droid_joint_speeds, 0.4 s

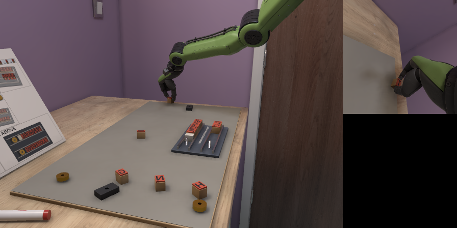R joints 24 38 44 -50 31, 478 -625 39, -22 -21 -95, 68 -73 0, 9, tips 15 29 124, 15 63 125, 6 44 64, -10 41 57. Torso joints 889. Base. Camera 430 548 320, 4 -96 -29, -100 -4 0

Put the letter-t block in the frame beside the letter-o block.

[-0.36, 0.17, 0.78, -0.68, 0.36, 1.00, 0.000, 0.000, 0.000, 0.000, 0.000, 0.000, 0.000, 0.000, 0.000, -0.003, 0.004, -0.003, 0.000, 0.000, 0.000, 0.000]
